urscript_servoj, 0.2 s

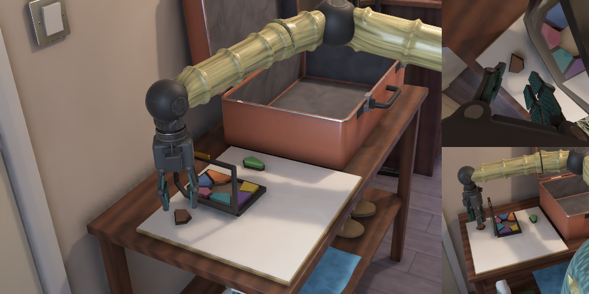R joints 102 14 77 76 103 83 -51, 844 80 82, 0 0 -100, -93 -36 0, 48. Torso joints 438. Camera 407 978 748, 30 -82 -48, -95 -31 -7
servoj([1.7747, 0.2477, 1.3475, 1.3299, 1.8049, 1.4564, -0.8902])
rq_move(146)
set_torso([0.438])

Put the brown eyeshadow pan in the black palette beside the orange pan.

servoj([1.7514, 0.2509, 1.3392, 1.3431, 1.7848, 1.4343, -0.9668])
